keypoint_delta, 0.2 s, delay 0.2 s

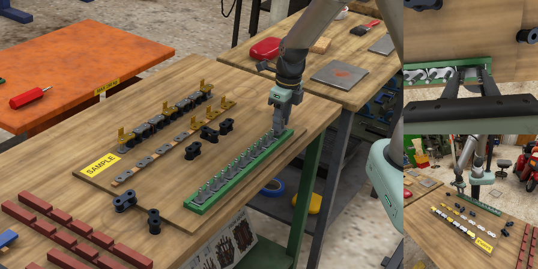R 283 829 1457, -1 100 0, 55 0 83, 41. Camera 887, 4 52 85, 100 -8 0

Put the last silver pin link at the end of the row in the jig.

R500510500505499509494499492
